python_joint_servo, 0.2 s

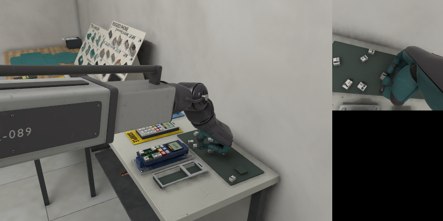R joints -2 78 138 -13 -47 50, 760 26 17, 5 27 -96, 80 -59 -12, 0, tips 18 35 104, 19 60 105, 6 36 86, -9 31 79, -18 32 70. Torso joints 698. Base. Camera 176 -379 479, 63 64 -43, 72 -70 1
arm.servo_j([-0.042, 1.362, 0.138, -0.218, -0.828, 0.875])
arm.gripper.move(0.000)
arm.move_thumb(0.018, 0.035, 0.104)
arm.move_index(0.019, 0.060, 0.105)
arm.move_middle(0.006, 0.036, 0.086)
arm.move_ring(-0.009, 0.031, 0.079)
arm.move_little(-0.018, 0.032, 0.070)
torso.move(0.698)
base.move(0.000, 0.000, 0.000)

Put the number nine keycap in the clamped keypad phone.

arm.servo_j([-0.049, 1.357, 0.141, -0.234, -0.828, 0.903])
arm.gripper.move(0.003)
arm.move_thumb(0.018, 0.031, 0.104)
arm.move_index(0.018, 0.065, 0.105)
arm.move_ring(-0.009, 0.031, 0.078)
